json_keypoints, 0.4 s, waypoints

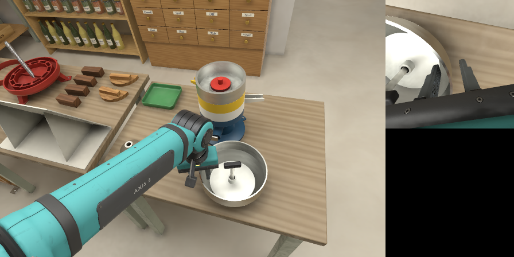R 596 -228 69, 0 0 -100, -27 96 0, 34. Camera 274 -343 721, 60 20 -78, 18 -98 -12
{"arm": {"points": [596.1, -227.6, 189.0, 603.1, -253.9, 69.0, 588.6, -201.4, 69.1]}}

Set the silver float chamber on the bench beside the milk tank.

{"arm": {"points": [595.7, -228.5, 201.7, 602.7, -254.9, 81.7, 588.8, -202.3, 81.7]}}
